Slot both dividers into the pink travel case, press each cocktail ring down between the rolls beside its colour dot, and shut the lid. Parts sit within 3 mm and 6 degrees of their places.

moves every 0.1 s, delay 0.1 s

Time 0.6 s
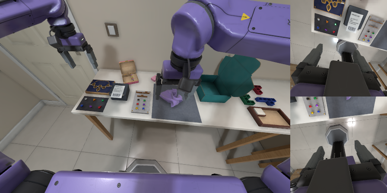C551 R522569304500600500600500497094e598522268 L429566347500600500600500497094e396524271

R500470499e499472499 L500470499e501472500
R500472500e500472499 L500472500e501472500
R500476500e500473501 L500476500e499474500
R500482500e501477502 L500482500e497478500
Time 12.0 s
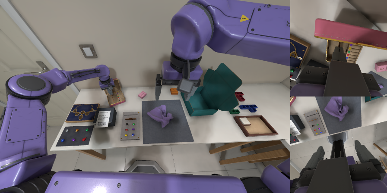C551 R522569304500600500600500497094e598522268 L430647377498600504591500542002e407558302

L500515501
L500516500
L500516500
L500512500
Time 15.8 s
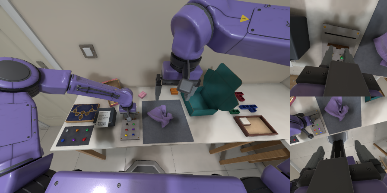C551 R522569304500600500600500497094e598522268 L473649326500600500600500505034e413543298

L500515499e502510506
L500514500
L500509500
L500505500
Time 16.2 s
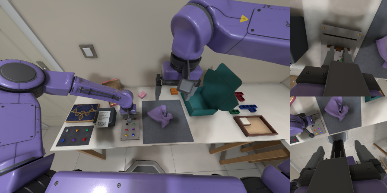C551 R522569304500600500600500497094e598522268 L473653326500600500600500505027e414545300

hold
L500500500500500500473
hold
hold
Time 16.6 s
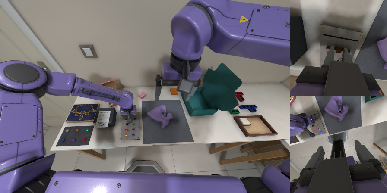C551 R522570304500600500600500497094e598522268 L473655326500600500600500505027e414546300

hold
L500499499
L500491499
L499481500
L496465505500498500500e489483487
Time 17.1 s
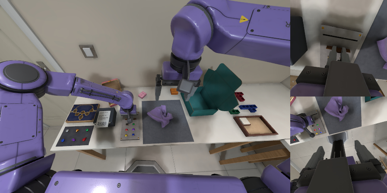C551 R522570304500600500600500497094e598522268 L473654326500600500600500505016e414546300

L492453510500496500500e484480482
L482449520500493500500e479482480
L473453529500492500500e479487482
L464465539500490501500e480496487
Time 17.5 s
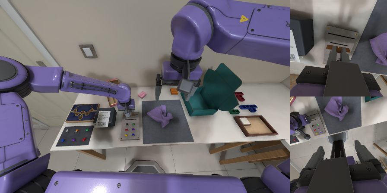C551 R522569304500600500600500497094e598522268 L471640329500600500600500508016e409539295

L459476545500490501500
L456487548500489501500
L455494550500489500500
L455499550500489500500
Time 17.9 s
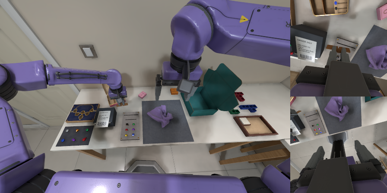C551 R522570304500600500600500497094e598522268 L458630343500600500598500520016e403539291

L455503550500489500500e497519509
L456510549501490501500e500523512
L458518546501490501500
L466529537501491501500
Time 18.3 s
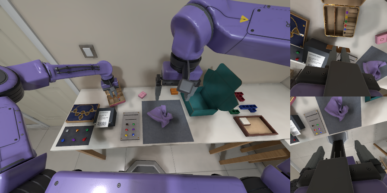C551 R522569304500600500600500497094e598522268 L443631360500600499595500532016e402545294

L476535526501492500500
L488533514501495500500
L495526506501497500500
L500515502
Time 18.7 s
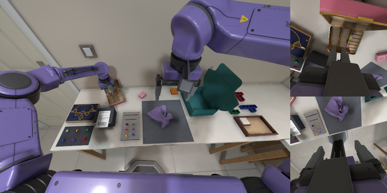C551 R522569304500600500600500497094e598522268 L433641370500600499591500541016e404553299

hold
L501502500
hold
hold
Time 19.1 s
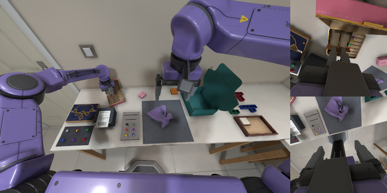C551 R522569304500600500600500497094e598522268 L433645371500600500591500542016e405555300

L500504499
L500508500
L500514500
L500517500
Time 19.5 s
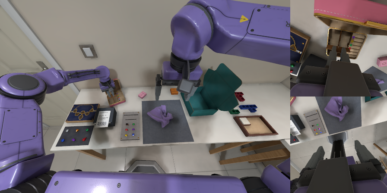C551 R522569304500600500600500497094e598522268 L433647371500600500591500542016e405556300

L500519500
L500519500e501511503
L500515500e500511503
L500511500
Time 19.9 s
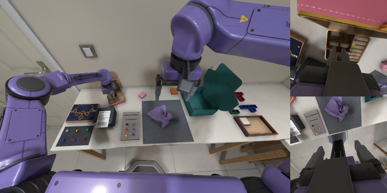C551 R522569304500600500600500497094e598522268 L433653371500600500591500542016e406559301

L500506500
hold
hold
hold
L500500500500500500510
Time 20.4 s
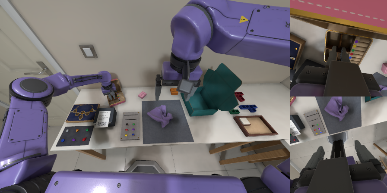C551 R522570304500600500600500497094e598522268 L433655371500600500591500542016e406561302

L500500500500500500509
hold
hold
L501495499
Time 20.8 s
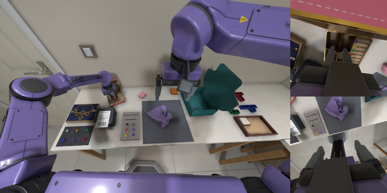C551 R522570304500600500600500497094e598522268 L433655371500600500591500542025e406561302

L500485500
L503471495500501500500
L509456488500503500500
L518451475500505500500e488466482
